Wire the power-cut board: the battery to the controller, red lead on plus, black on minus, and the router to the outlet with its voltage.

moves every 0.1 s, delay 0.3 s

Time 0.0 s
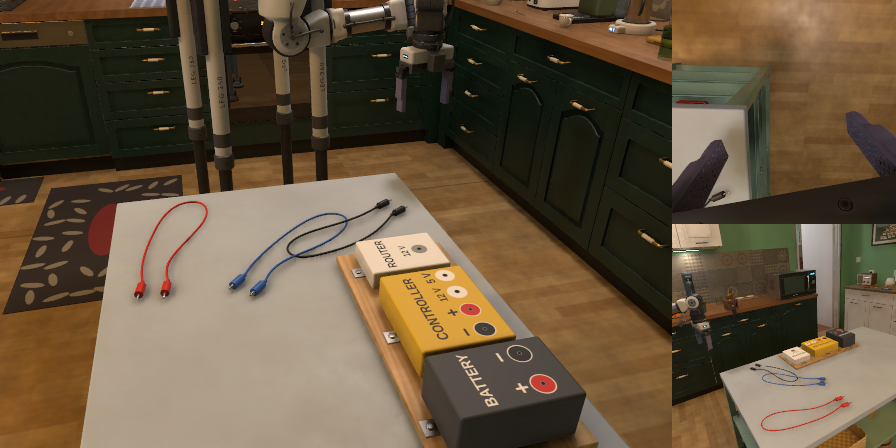C529 R547604563500600500587500550110e554567651

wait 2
B500502498
B501504496
B501506494
B501507493
B501509491
B502511489
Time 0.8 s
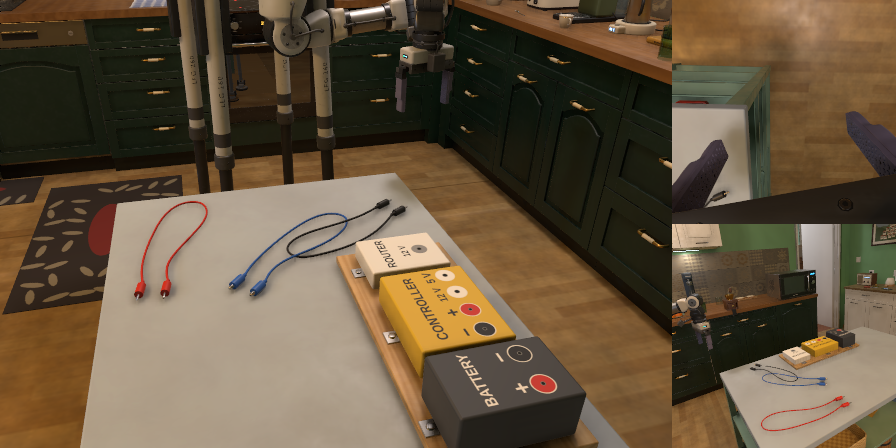C529 R548604562500600500587500549110e555567650

B502513487
B502515486
B503516484
B503518482
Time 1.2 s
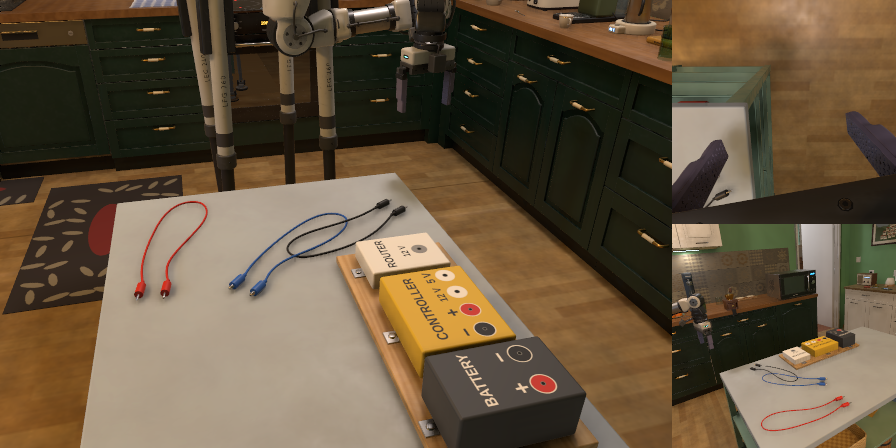C529 R548604560500600500589500546110e558567648

B503519481
B504521479
B504523477
B504525475
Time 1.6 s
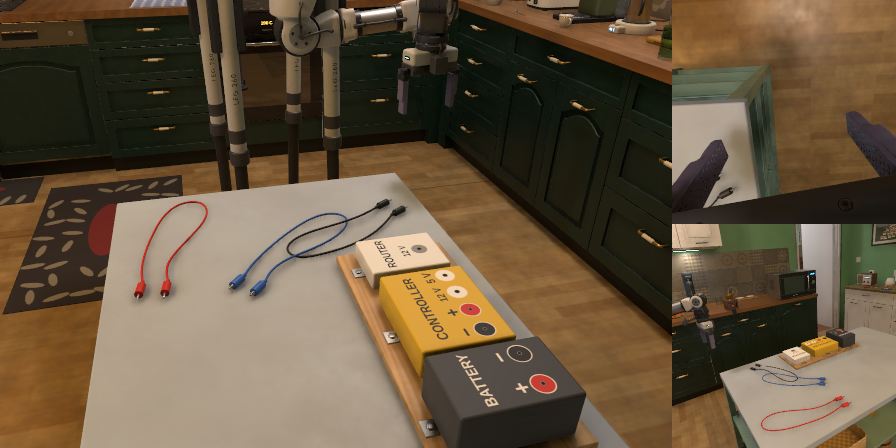C529 R549604557500600500591500541110e564567645

B504526474
B505527473
B505529471
B506531470
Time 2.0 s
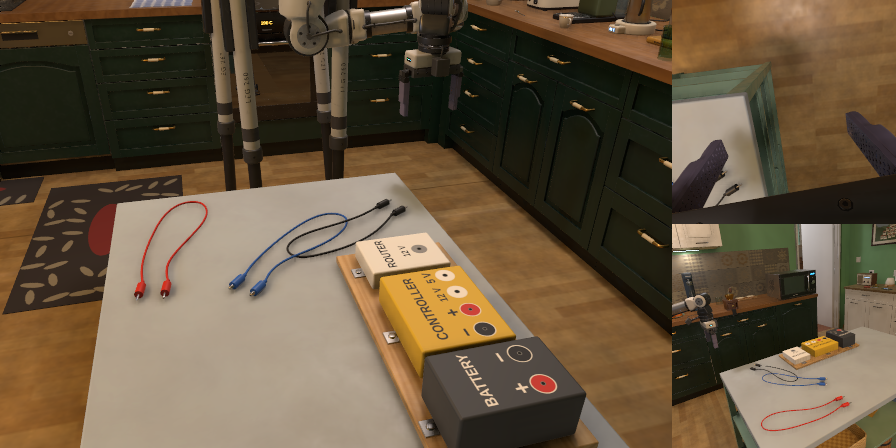C529 R549604553500600500594500535110e571567639

B506532469
B506533467
B506534465
B506536464
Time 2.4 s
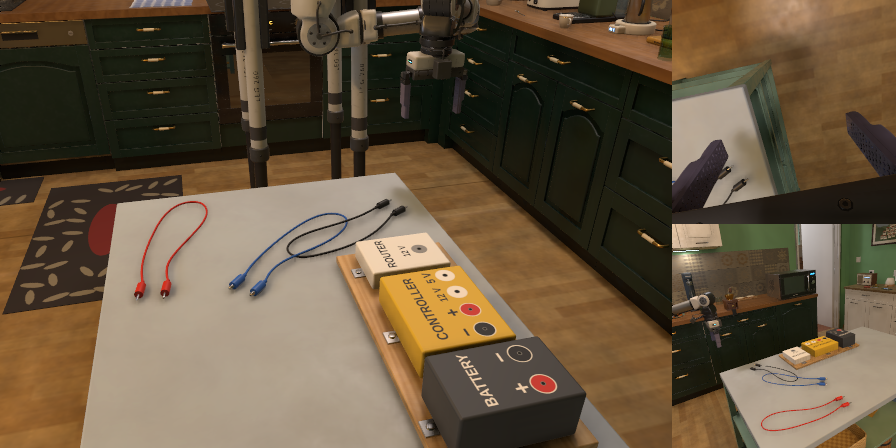C529 R550604548500600500597500526110e579567631

B507537464
B507538463
B507539461
B507540460
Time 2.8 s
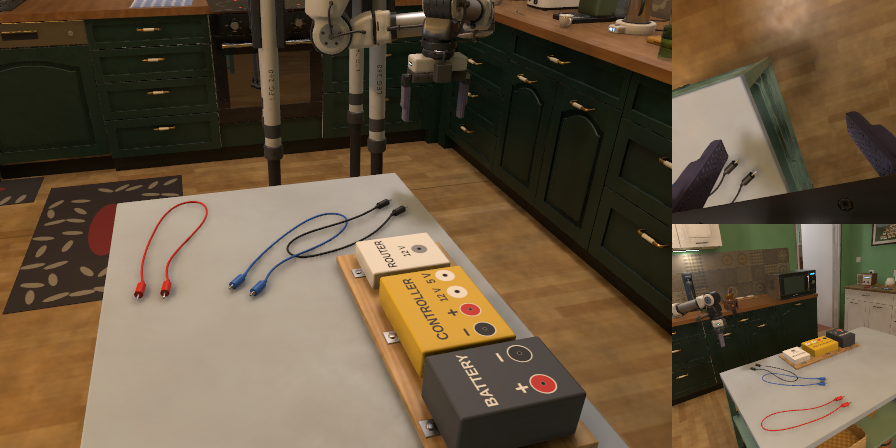C529 R550604541500600500599500516110e588567621

B508540459
B508541458
B508543458
B508544457
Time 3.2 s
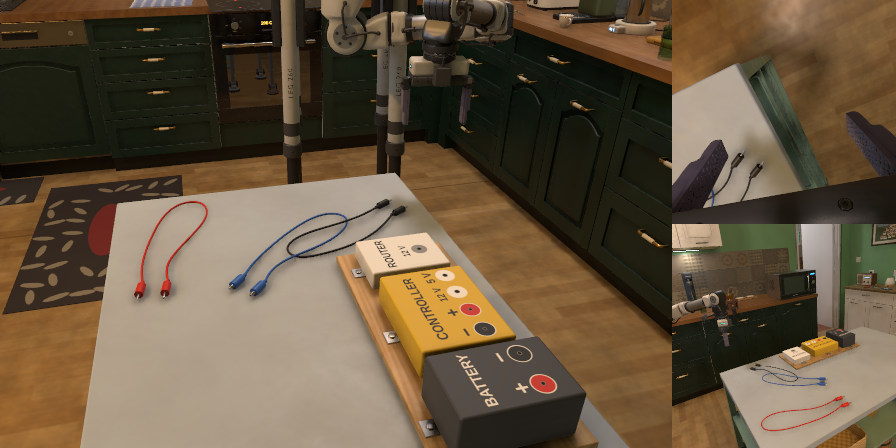C529 R549604534500600500600500504110e596567609

B508544456
B509544455
B509545455
B509545455
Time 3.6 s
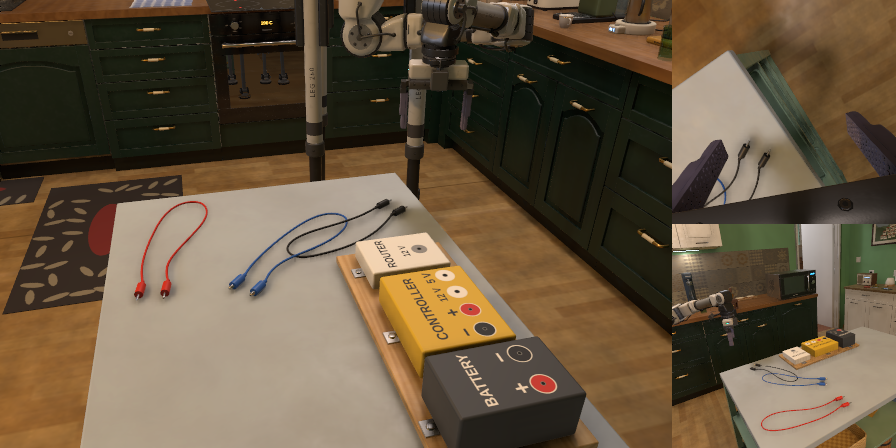C529 R547604527500600500600500491110e603567595

B508546455
B509546454
B509547453
B509547453
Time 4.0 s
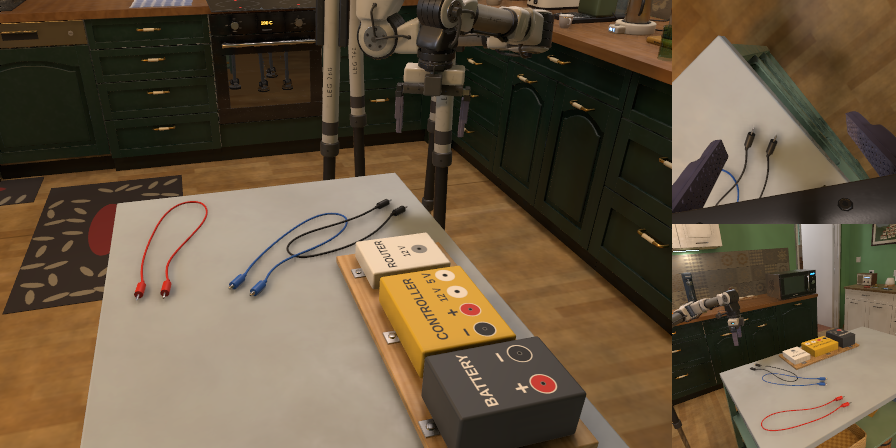C529 R544604518500600500597500476110e609567579

B509547453
B509547453
B509547453
B509546454
